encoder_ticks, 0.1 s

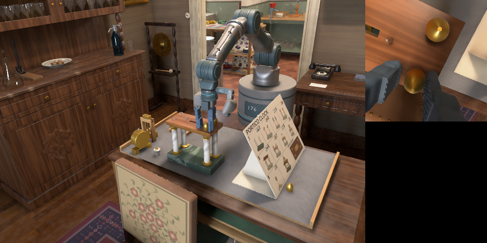R joints -1 51 65 0 64 -5, 730 17 236, 0 0 -100, -11 99 0, 35. Torso joints 299. Base. Camera 1615 543 796, -71 -54 -45, -58 82 -6
2032,2624,2783,2048,2781,1995,35,299,0,0,2048

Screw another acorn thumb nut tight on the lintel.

2034,2611,2809,2049,2769,1663,35,299,0,0,2048
